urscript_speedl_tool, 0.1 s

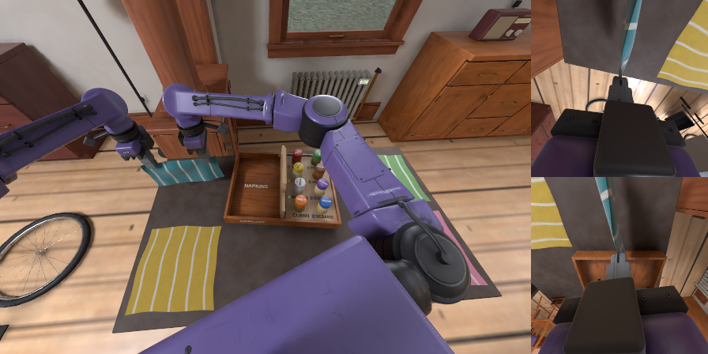R -205 458 398, 0 100 1, -14 -1 99, 2. L -380 459 375, -1 100 0, 13 0 -99, 2. Base. Head -25 55. Camera 641, 0 82 57, 100 0 0

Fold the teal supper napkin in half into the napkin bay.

speedl(in_tool([-0.081, 0.030, -0.008, -0.02, 0.00, -0.48]), a=5) # right
rq_move(247) # right
speedl(in_tool([0.089, 0.060, -0.022, 0.01, 0.08, -0.44]), a=5) # left
rq_move(247) # left
set_base([0.000, 0.000, 0.00])
set_head([0.00, 0.00])
